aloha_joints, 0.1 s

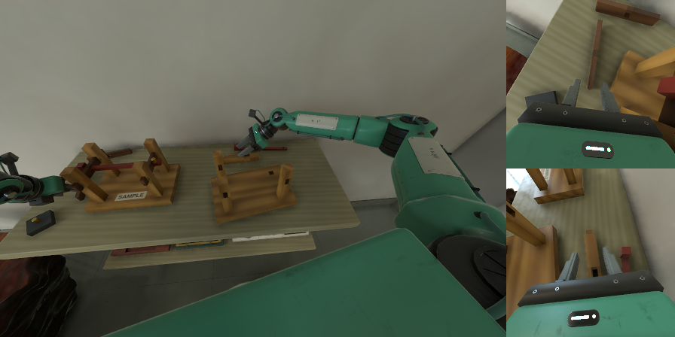R joints 80 46 -92 89 -54 45 -60, 662 -132 64, 11 76 -64, 99 -15 0, 47. L joints 86 76 -97 104 -116 53 43, 634 488 63, 54 5 -84, 9 -100 0, 40. Torso joints 558. Base. Camera 130 -22 547, 64 -20 -74, -30 -96 0
[1.507, 1.322, -1.701, 1.810, -2.018, 0.923, 0.746, 0.36, 1.392, 0.808, -1.613, 1.549, -0.951, 0.785, -1.046, 0.43, 0.558, 0.000, 0.000, 0.000]

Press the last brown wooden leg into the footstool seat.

[1.507, 1.322, -1.701, 1.810, -2.018, 0.923, 0.746, 0.36, 1.385, 0.806, -1.612, 1.542, -0.950, 0.784, -1.053, 0.43, 0.558, 0.000, 0.000, 0.000]
